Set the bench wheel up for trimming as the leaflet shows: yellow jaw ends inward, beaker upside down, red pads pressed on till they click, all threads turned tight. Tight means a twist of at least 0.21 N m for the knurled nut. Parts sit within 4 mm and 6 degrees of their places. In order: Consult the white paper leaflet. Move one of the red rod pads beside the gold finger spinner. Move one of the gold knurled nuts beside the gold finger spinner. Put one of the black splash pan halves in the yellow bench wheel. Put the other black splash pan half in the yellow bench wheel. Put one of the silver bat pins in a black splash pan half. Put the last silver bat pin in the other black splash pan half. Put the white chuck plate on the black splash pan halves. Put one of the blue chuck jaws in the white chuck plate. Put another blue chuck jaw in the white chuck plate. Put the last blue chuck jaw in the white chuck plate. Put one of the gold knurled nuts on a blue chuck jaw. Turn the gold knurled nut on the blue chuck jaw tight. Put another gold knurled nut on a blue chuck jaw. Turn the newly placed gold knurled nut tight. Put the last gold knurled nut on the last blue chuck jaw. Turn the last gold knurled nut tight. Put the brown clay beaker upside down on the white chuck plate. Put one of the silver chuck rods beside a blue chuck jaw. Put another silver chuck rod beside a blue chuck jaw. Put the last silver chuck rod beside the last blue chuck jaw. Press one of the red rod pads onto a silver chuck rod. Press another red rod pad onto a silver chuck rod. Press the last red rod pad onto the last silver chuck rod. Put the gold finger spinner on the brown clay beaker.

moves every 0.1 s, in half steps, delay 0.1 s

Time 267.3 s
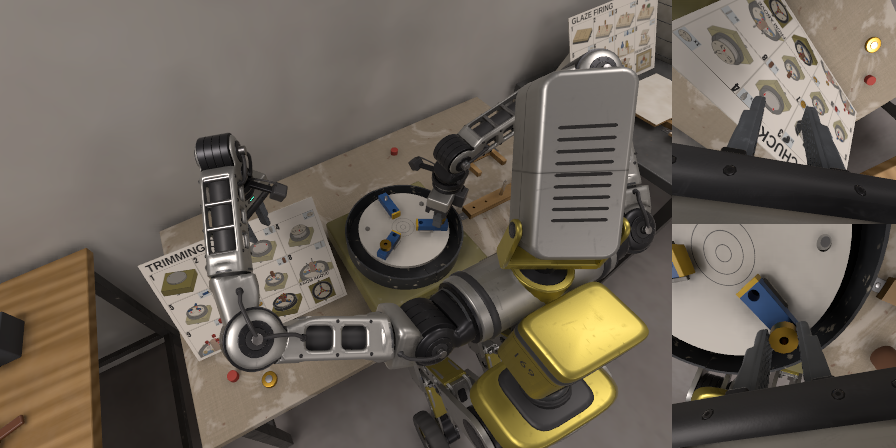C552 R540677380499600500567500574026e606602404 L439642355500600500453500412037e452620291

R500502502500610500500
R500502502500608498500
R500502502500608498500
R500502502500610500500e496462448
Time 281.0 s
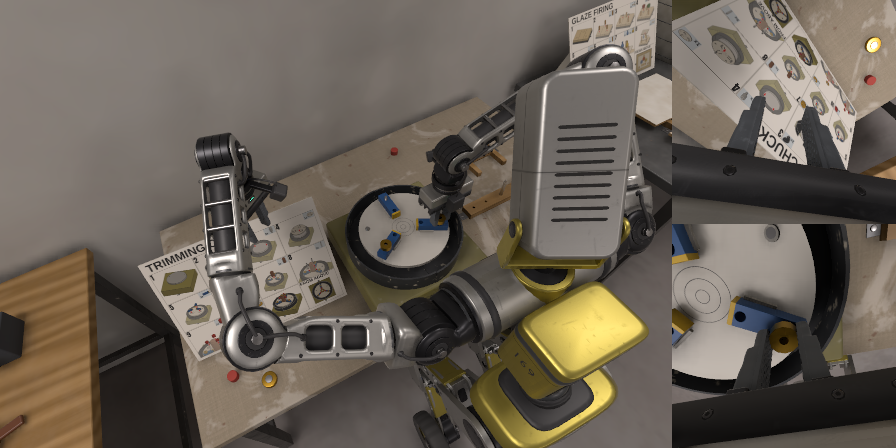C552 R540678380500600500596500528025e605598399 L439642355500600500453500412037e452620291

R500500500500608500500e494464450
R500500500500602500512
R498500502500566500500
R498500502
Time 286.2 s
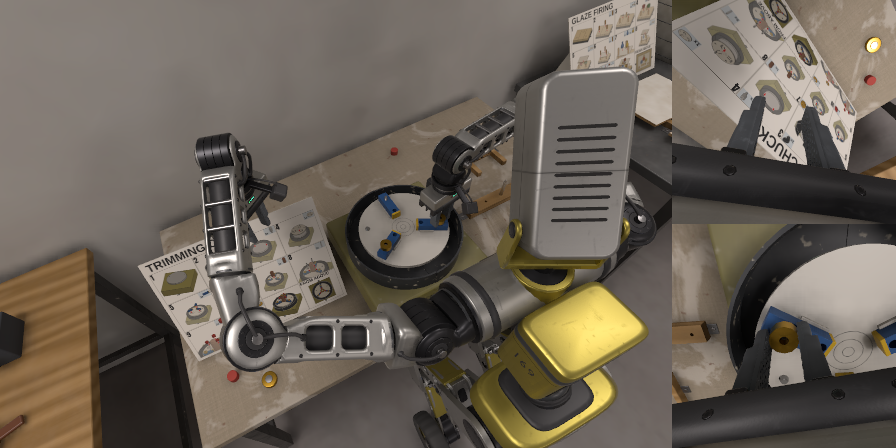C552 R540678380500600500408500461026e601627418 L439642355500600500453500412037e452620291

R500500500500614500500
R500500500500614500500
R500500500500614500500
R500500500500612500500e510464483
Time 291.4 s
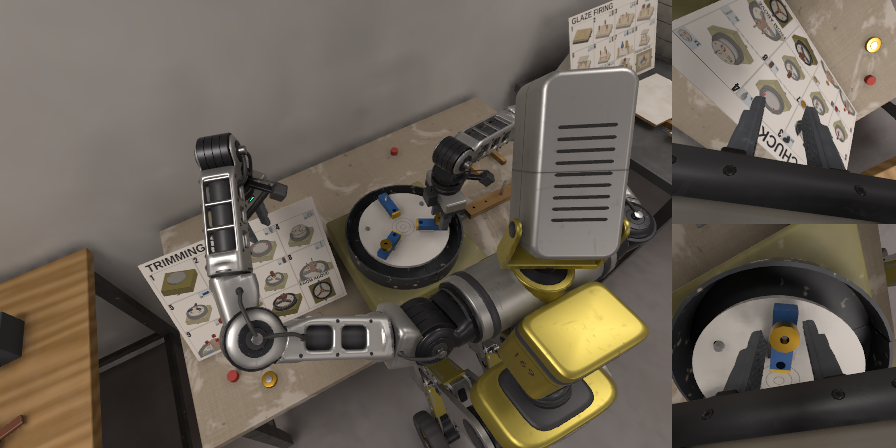C552 R540678380500600500530500405037e598638421 L439642355500600500453500412037e452620291

hold
R502500500500498500500
R502500500500508500500
R502500500500546500500
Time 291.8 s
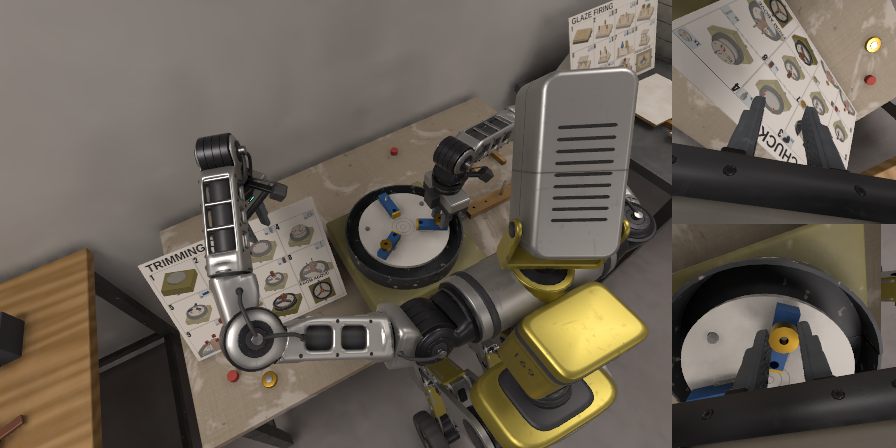C552 R540678380500600500537500407027e598638421 L439642355500600500453500412037e452620291

R502500500500588500500
R500500500500608500500
R500500500500614500500
R500500500500614500500e509470495
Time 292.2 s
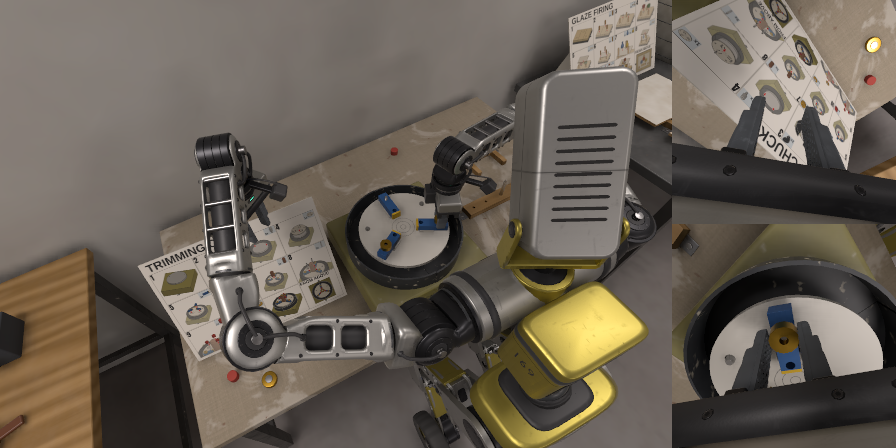C552 R540678380500600500476500403027e599634420 L439642355500600500453500412037e452620291

R500500500500614500500
R500500500500612500500
R500500500500612500500
R500500500500612500500e509470491
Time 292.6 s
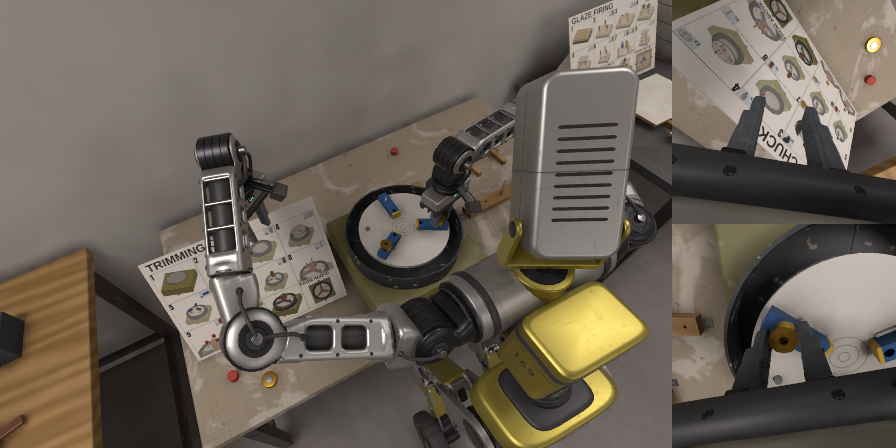C552 R540678380500600500412500452027e601628419 L439642355500600500453500412037e452620291

R500500500500614500500
R500500500500614500500
R500500502500612500500e509468489
R500500502500612500500
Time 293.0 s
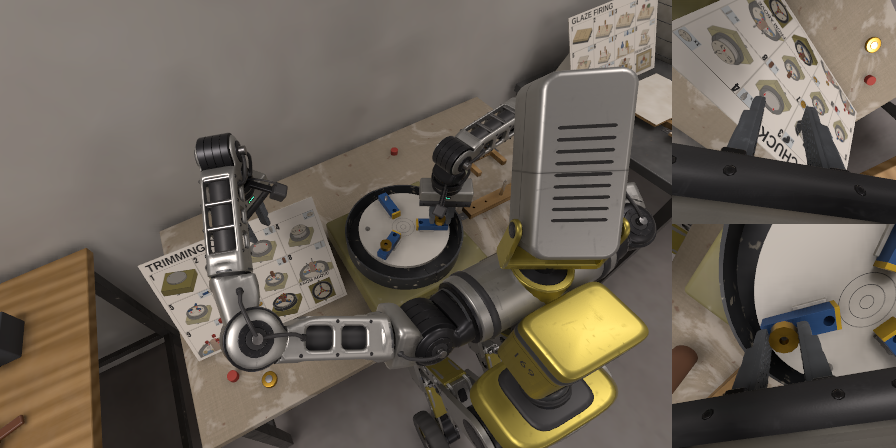C552 R540678380500600500405500533027e602622416 L439642355500600500453500412037e452620291

R500500502500612500500
R500500500500612500500e508466483
R500500500500612500500
R500500500500612500500
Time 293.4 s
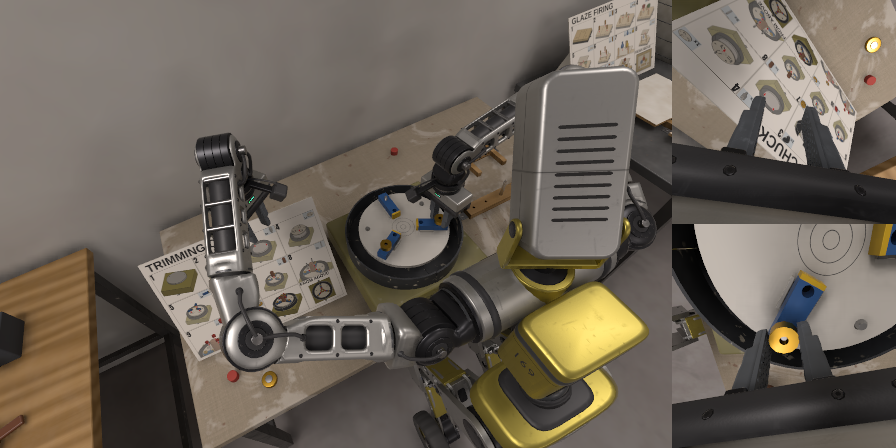C552 R540678380500600500460500591027e604615413 L439642355500600500453500412037e452620291

R500500500500612500500
R500500500500614500500e505460473
R500500500500606500510
R498500500502566500500
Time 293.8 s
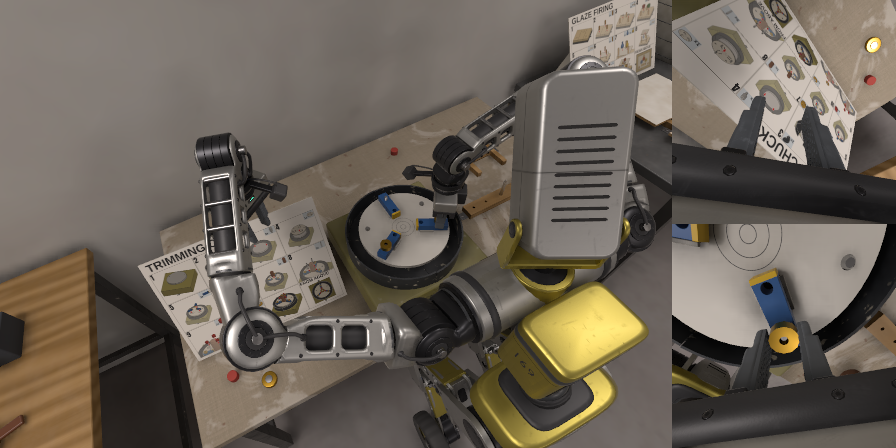C552 R540678380500600500540500592027e605607408 L439642355500600500453500412037e452620291

R498500502502524500500
R500500500500504500500
R502500500500494500500
R500500500500458500500
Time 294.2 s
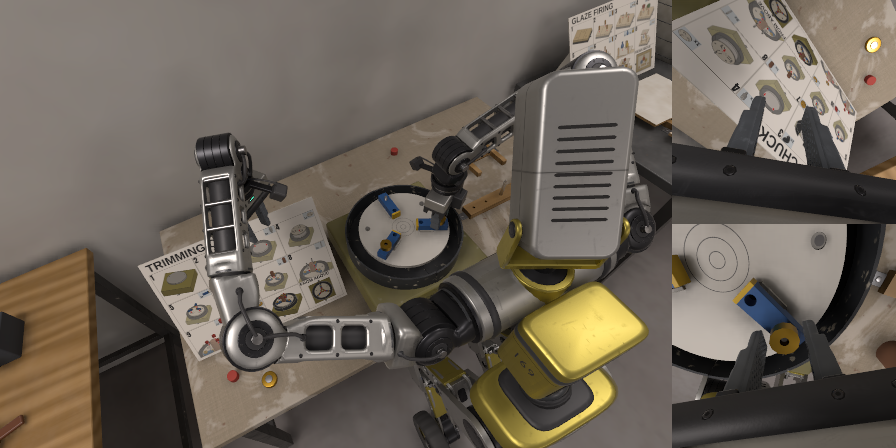C552 R540678380500600500557500582037e605606407 L439642355500600500453500412037e452620291

R500500500500422500500
R500500500500404500500
R500500500500400500500
R500500500500400500500e496528517
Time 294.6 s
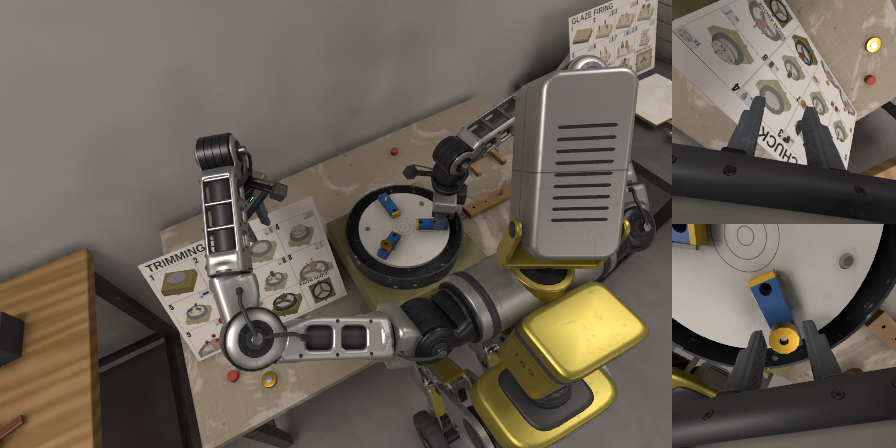C552 R540678380500600500505500600037e604613412 L439642355500600500453500412037e452620291

R500500500500400500500
R500500500500400500500
R500500500500402500500
R498500500500402500500
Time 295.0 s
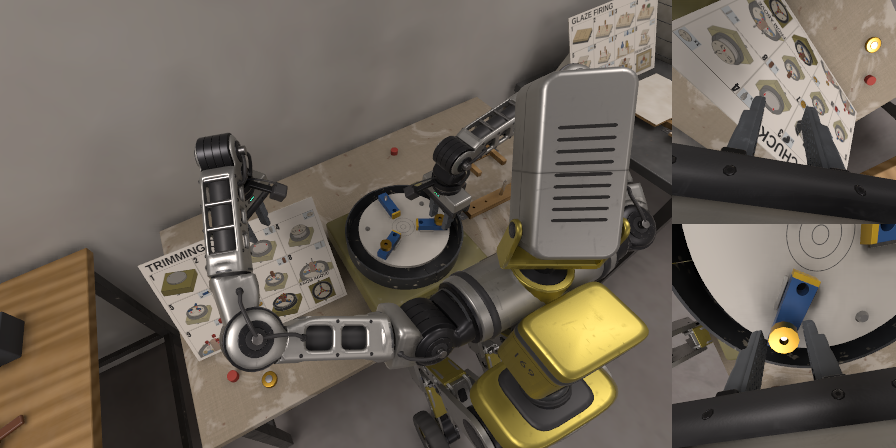C552 R540678380500600500436500577037e603619415 L439642355500600500453500412037e452620291

R500500500500400500500e495524511
R500500500500400498500
R500500500500408500500
R500502500500442500500
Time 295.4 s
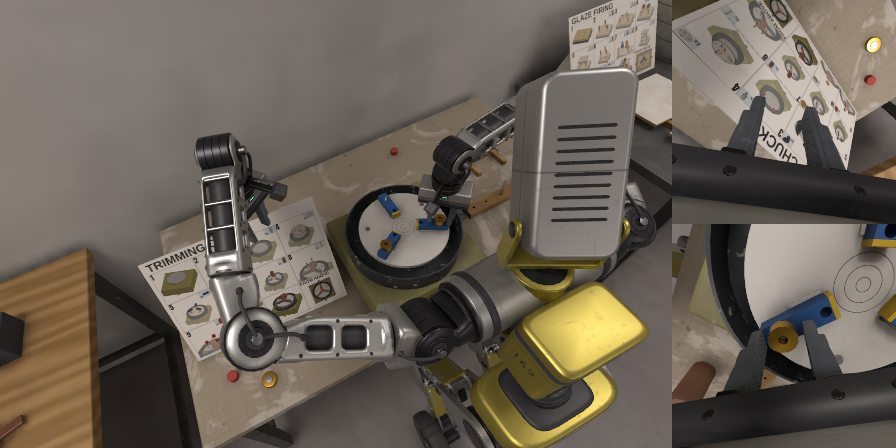C552 R540678380500600500401500516037e602625418 L439642355500600500453500412037e452620291

R500502500500478500500
hold
hold
R500500500500500500463
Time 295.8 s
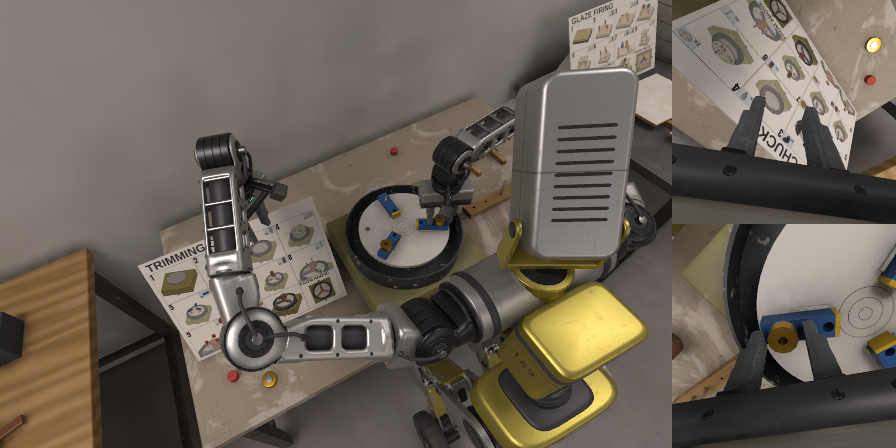C552 R540678380500600500400500498037e602626418 L439642355500600500453500412037e452620291

hold
hold
hold
R500500500500508500500
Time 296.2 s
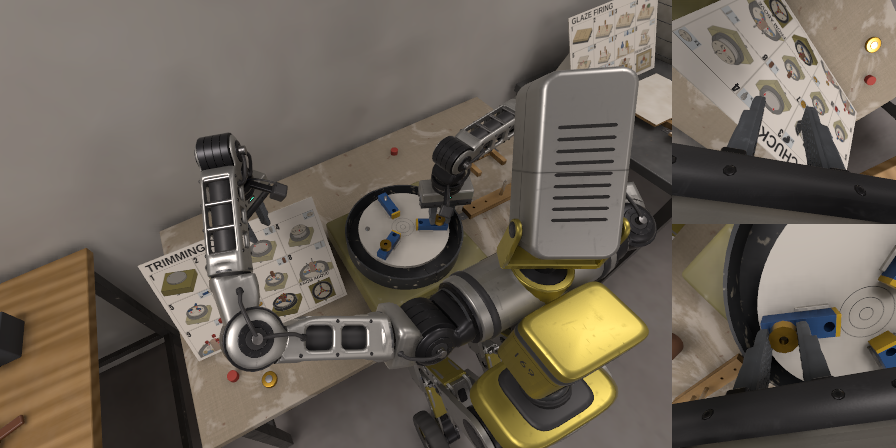C552 R540678380500600500400500498025e602626418 L439642355500600500453500412037e452620291

R500502500500544500500
R500504500500584500500e505476491
R500508500500604500500
R500510500500602500500
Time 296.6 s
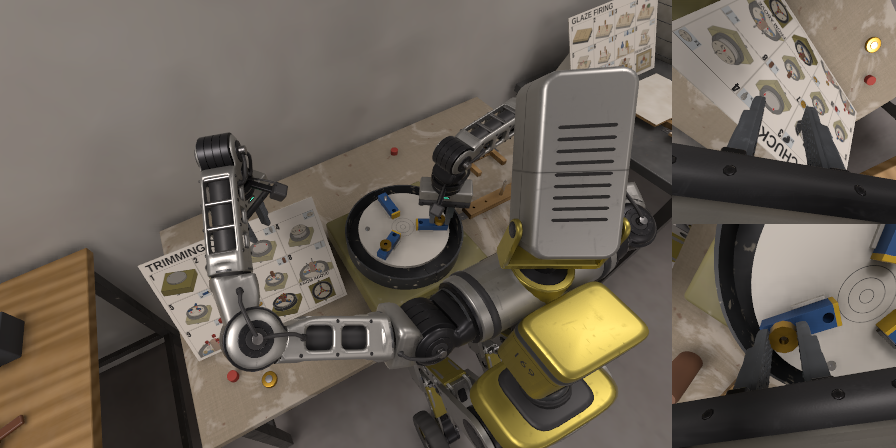C552 R540678380500600500407500538025e603622416 L440642355500600500453500412037e452620291

R500510500500576500500
R500510500500548500500
R500510500500534500500e501488494
R500510500500530500500
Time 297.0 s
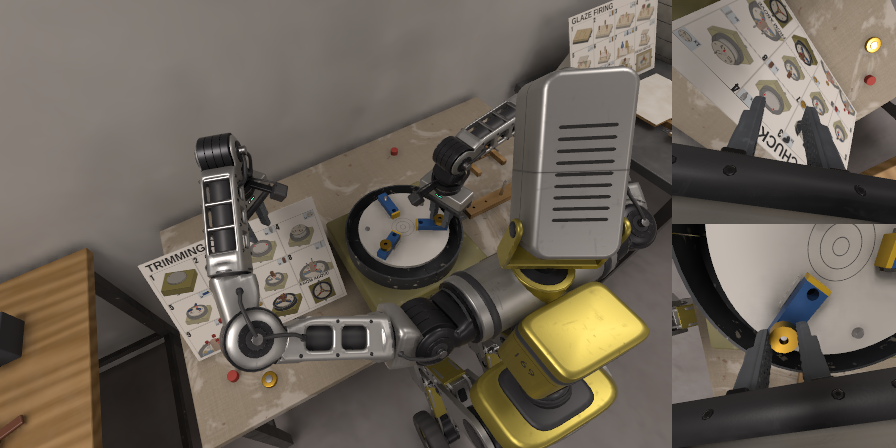C552 R540678380500600500437500578025e603618415 L440642355500600500453500412037e452620291

R500510500500530500500
R500510500500530500500
R500510500500530500500
R500510500500530500500
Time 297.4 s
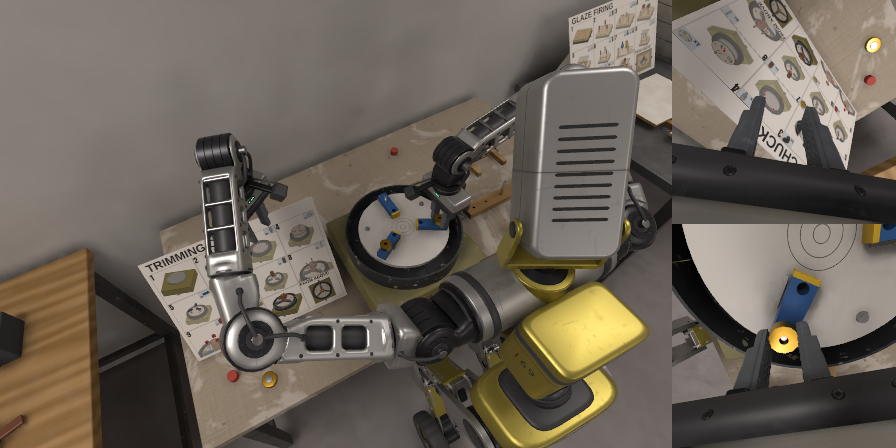C552 R540678380500600500456500590025e604616414 L440642355500600500453500412037e452620291

R500510500500530500500
R500510500500530500500
R500510500500524500500
R500510500500516500500
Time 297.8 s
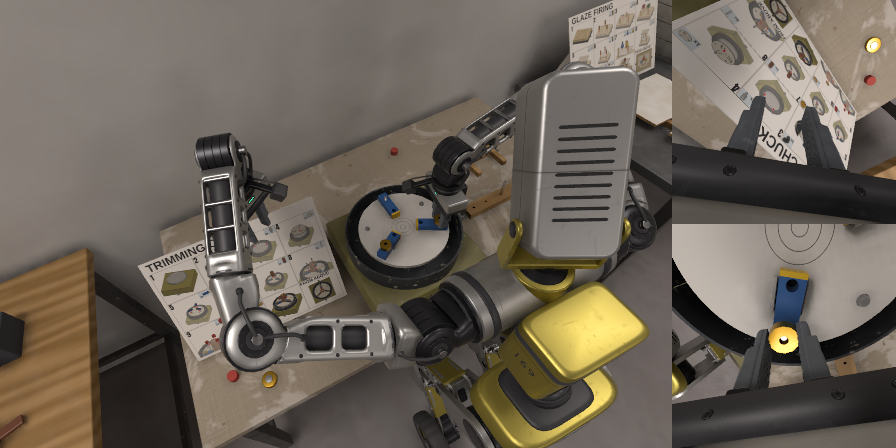C552 R540678380500600500475500597025e604615413 L440642355500600500453500412037e452620291

R500510500500512500500
R500510500500510500500
R500500500500498500500
hold
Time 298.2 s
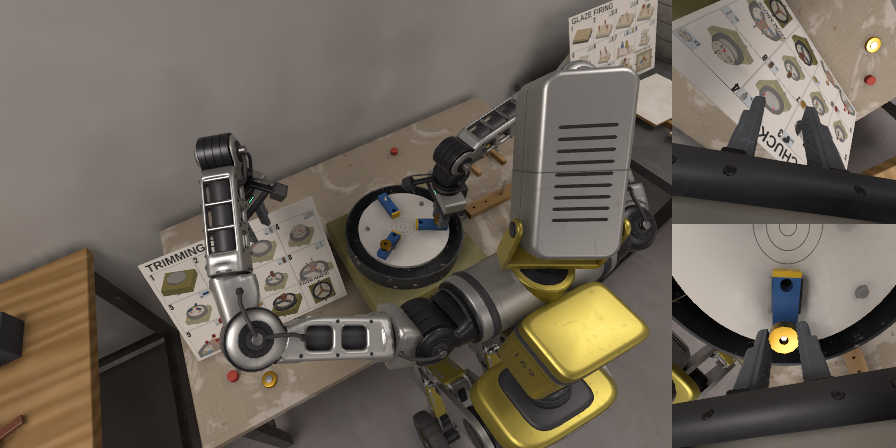C552 R540678380499600500482500598025e604615413 L440642355500600500453500412037e452620291

hold
R500500500
hold
R500500500500500500500
R500504500500506500500
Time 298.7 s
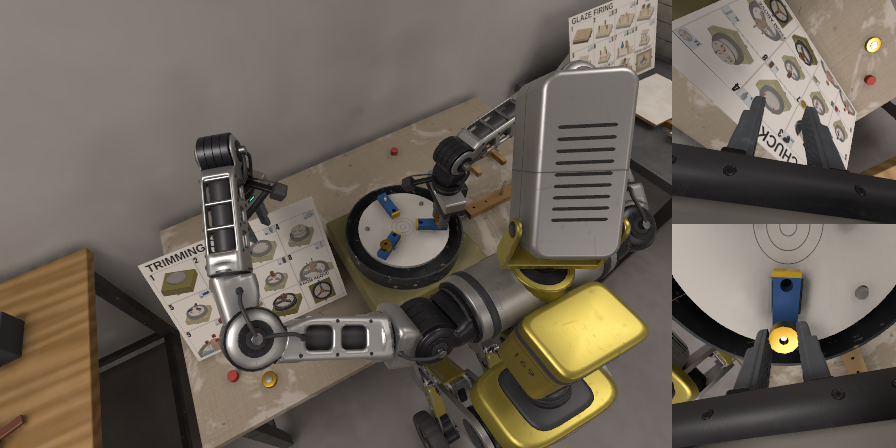C552 R540678380499600500480500598025e604615413 L439642355500600500453500412037e452620291

R500508500500514500500
R500510500500520500500
R500510500500520500500
R500510500500516500500
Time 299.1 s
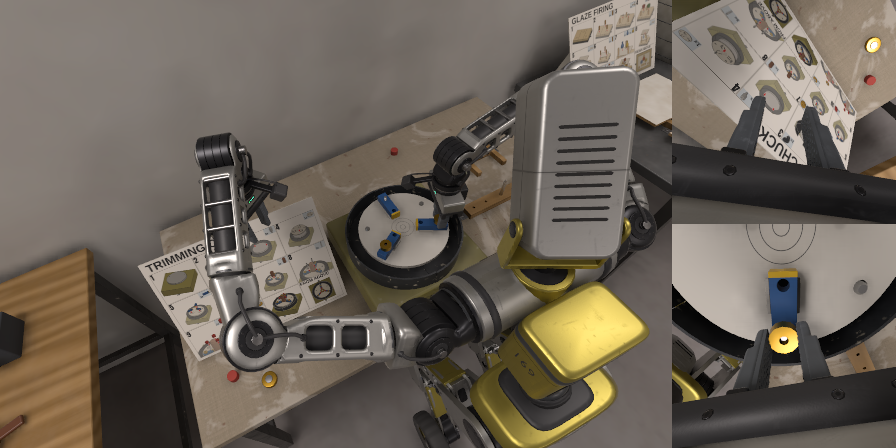C552 R540678380499600500490500599025e604614413 L440642355500600500453500412037e452620291

hold
hold
R500510500498510498500
R500510500498516498500
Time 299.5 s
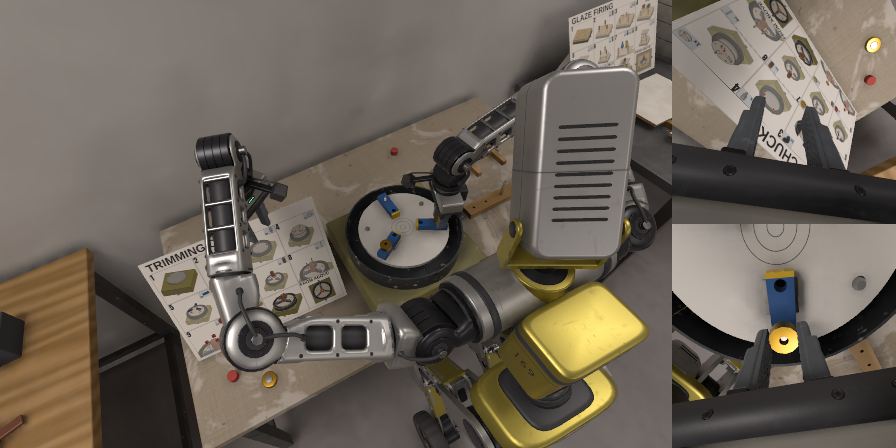C552 R540678380499600500494500600025e604614412 L440642355500600500453500412037e452620291

R500510500500520500500
R500510500500520500500
R500510500500514500500
hold
